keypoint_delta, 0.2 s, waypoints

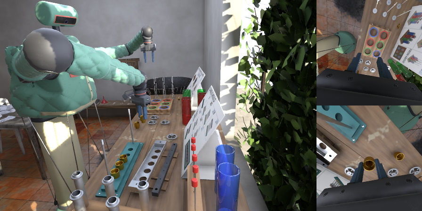R -114 384 957, 0 100 0, -69 0 73, 33. L -79 138 1474, 0 100 0, 99 0 -11, 46. Camera 510, -2 32 95, 100 7 0

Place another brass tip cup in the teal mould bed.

R485407452492500507506499492 L501500500499500500499500499
